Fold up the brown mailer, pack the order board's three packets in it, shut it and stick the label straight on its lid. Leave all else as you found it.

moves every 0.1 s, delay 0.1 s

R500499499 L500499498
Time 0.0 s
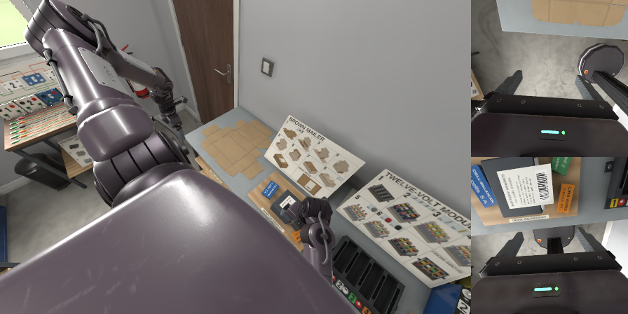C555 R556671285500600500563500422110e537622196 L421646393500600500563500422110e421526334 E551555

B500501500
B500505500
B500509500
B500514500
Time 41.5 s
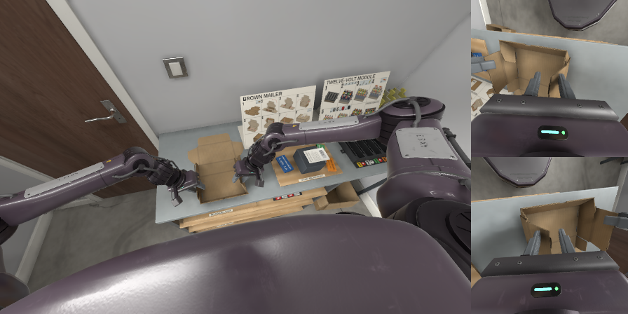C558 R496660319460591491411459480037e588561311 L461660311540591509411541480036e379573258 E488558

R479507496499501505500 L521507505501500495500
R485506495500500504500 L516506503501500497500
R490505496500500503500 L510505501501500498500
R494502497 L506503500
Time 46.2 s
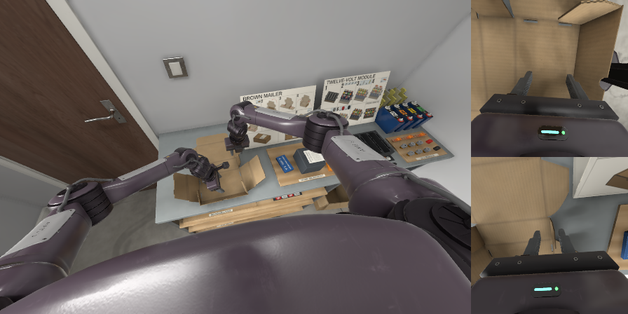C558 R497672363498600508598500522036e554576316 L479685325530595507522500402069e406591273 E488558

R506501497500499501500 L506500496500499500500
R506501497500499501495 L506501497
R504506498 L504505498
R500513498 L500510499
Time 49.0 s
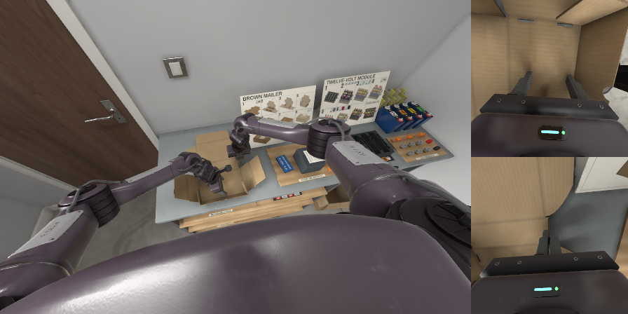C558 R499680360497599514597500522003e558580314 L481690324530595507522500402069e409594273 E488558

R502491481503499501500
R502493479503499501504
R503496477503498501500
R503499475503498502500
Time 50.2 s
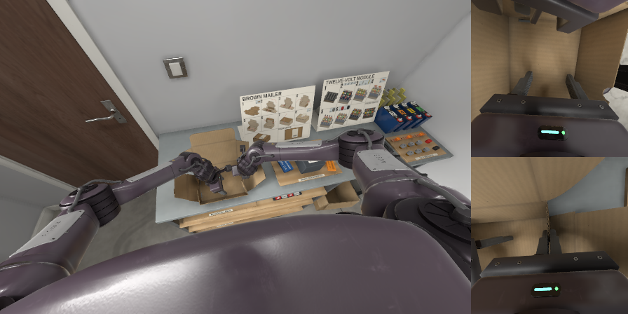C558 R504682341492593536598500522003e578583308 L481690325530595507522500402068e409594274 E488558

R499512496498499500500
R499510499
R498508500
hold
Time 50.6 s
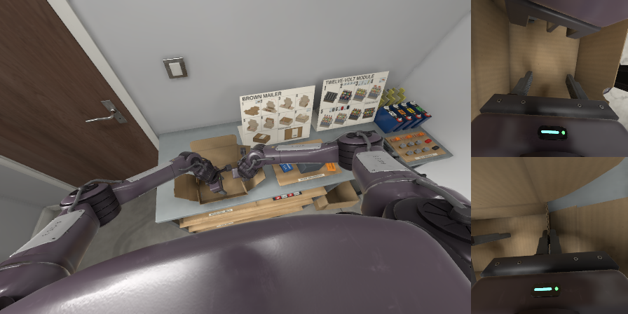C558 R504684341492593535598500522003e578584308 L481690326530595507522500402069e409594275 E488558

hold
hold
L498492499
L498475499e489490502
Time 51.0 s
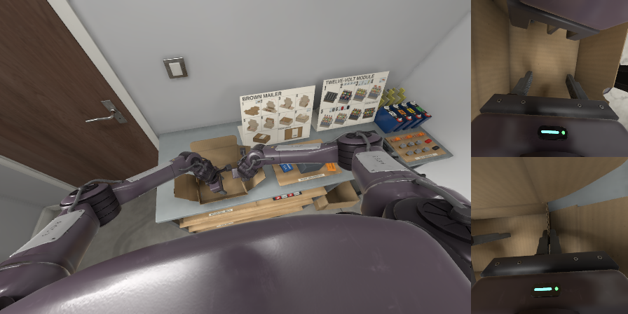C558 R503684341492593535598500522003e577584308 L481690325530595507522500403069e410594275 E488558

L499455500501499500500e484483504
R501504498 L495445496501499502540
L477456485504498509500
L457474474506497516500
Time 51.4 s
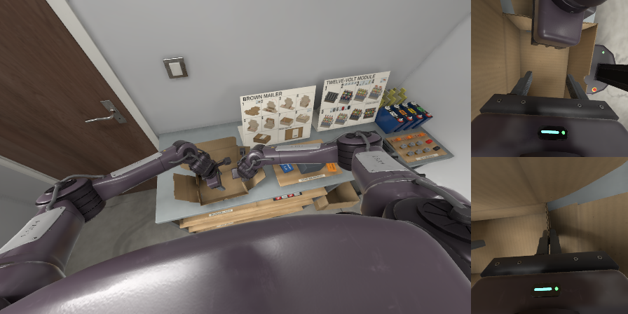C558 R503685340492593535597500523003e577584307 L476670322524597510524504403076e400586273 E488558

L446489469507497519500
L447498469507497520500
L461505471505497515500
L478508478503498509500
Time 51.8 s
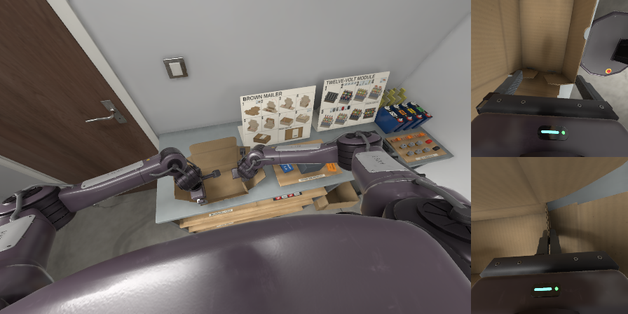C558 R504685340492593535597500523002e578584307 L458667311500598520526519405109e392583268 E488558

L490507487502499505500
hold
hold
hold
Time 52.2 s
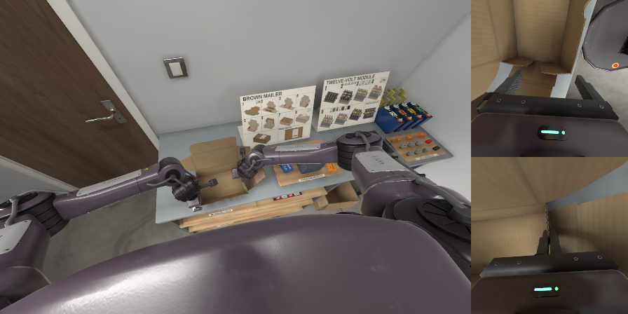C558 R503685340492593535597500523002e578584307 L454669306494597522526523406109e390584265 E488558

hold
hold
L500501499
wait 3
L501508500500499500500e503501503
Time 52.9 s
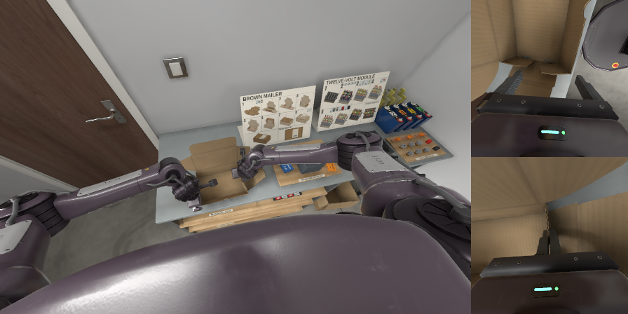C558 R503685340492593535597500523002e578584307 L454670306494597522526523406109e390584265 E488558

L502516501500498500500e505504503
L501515504e505504503
L499511507
L498506510
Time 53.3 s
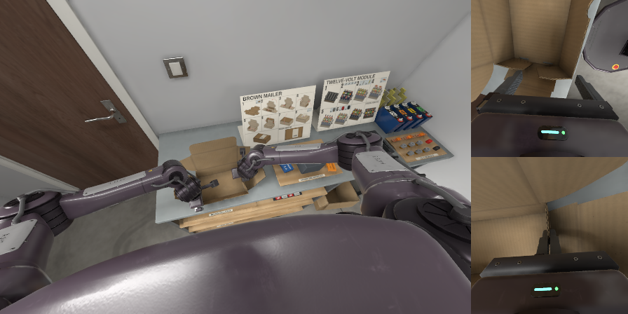C558 R503685340492593535597500523002e578584307 L454675308493597522527523407109e391585266 E488558

L497502511
L497500511
L498501508500500500500
L499504504
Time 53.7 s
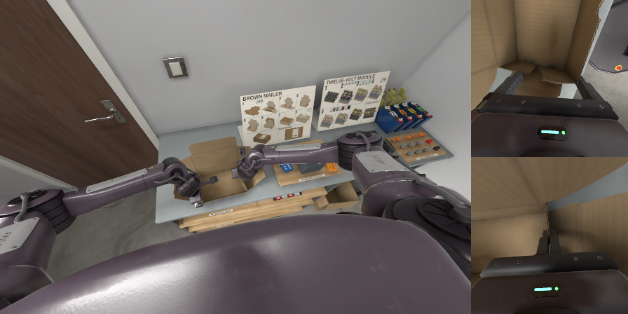C558 R503685340492593535597500523002e578583307 L453676312494597522527523406110e392585267 E488558

L500506501
L500507499
L500506499
L500506498
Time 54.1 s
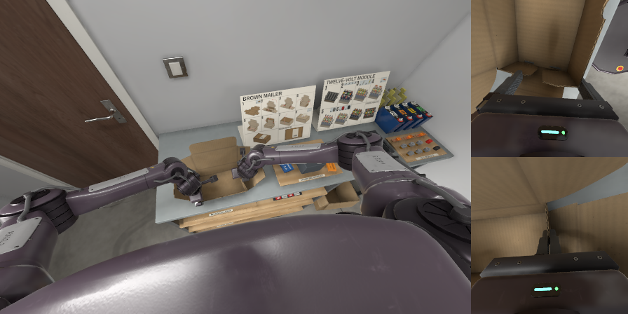C558 R503685340492593535597500523002e578584307 L453678314493597522527523407109e392586267 E488558

L500507498
hold
R501502499
hold
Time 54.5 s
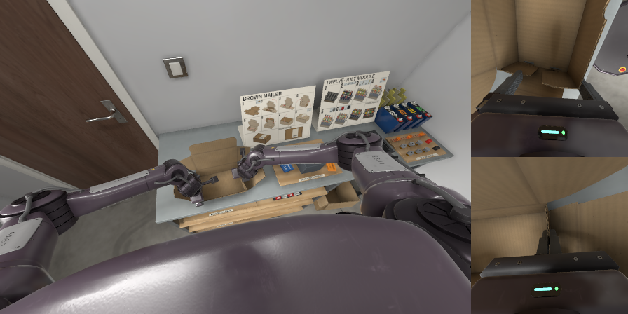C558 R503685340492593535597500523003e578584307 L453679314493597524528525407109e392586267 E488558

hold
R501502499499500500512
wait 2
L499505499
hold
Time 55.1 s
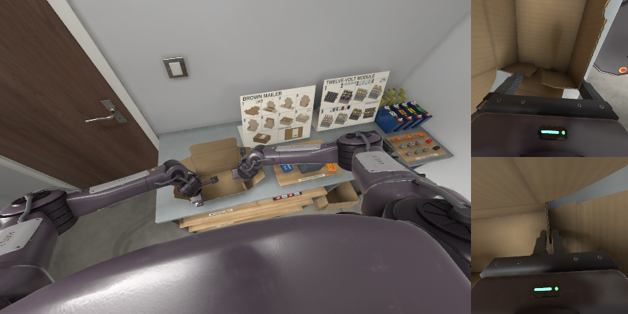C558 R504685340492594534597500523014e578584307 L453679314493597524528525407109e392586267 E488558

R500499500
R500491500
R500478500
R504464500500500500509e510485504
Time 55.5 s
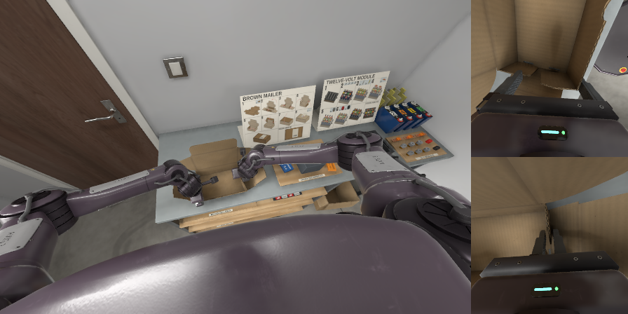C558 R504684340492594534597500523014e578583307 L453679314493597524527525407109e392586267 E488558

R511452500e516479503
R522448501e525476498 L500504498497500500494
R533450502e533473492
R542462505499499501500 L500504500497500499489
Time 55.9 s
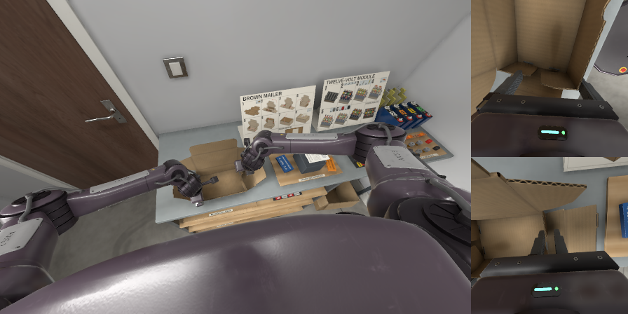C558 R511662341491594534597501523023e591572306 L453679314493597524528525407109e393586267 E488558

R549479509498498503500 L500504501
R547492510498499504500 L499503501498501500484
R538499508499499503500 L499503499497501500500
R523501504500499502500 L500504498
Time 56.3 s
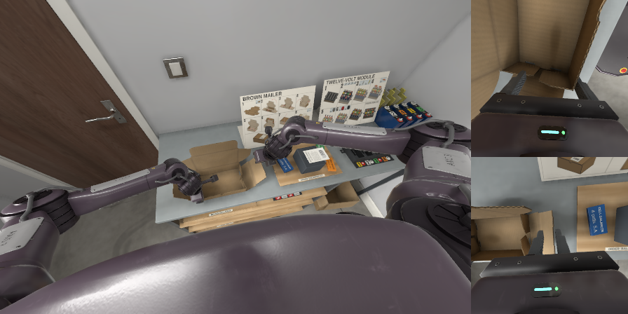C558 R528654344487594532597505525023e604565297 L452679315492597524528525407094e393586267 E488558

R509501501
hold
hold
hold
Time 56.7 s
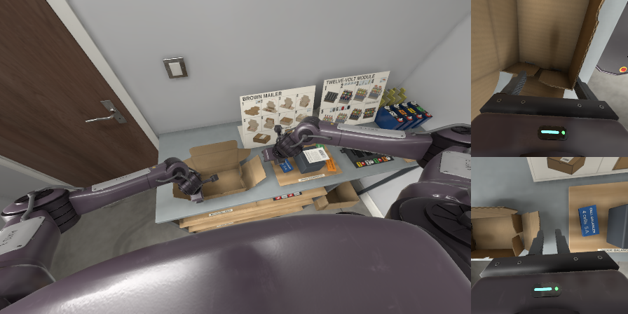C558 R534655345485594532596507525023e608563293 L452679316492597523528525407093e393586268 E488558

hold
R500499499 L500504499498501499495
L501504500
hold
L500504499498500499500
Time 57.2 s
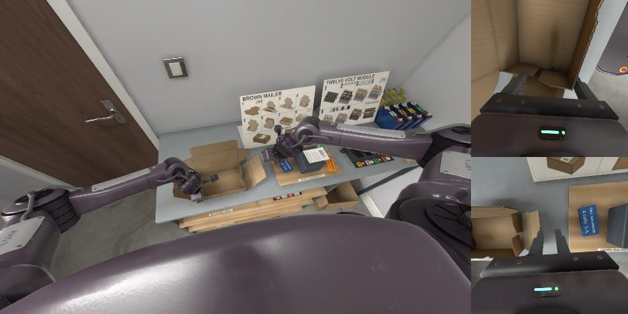C558 R534655345485594532597507525023e608563293 L452679316493597524527525407093e393586268 E488558

hold
hold
hold
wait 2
R502500501
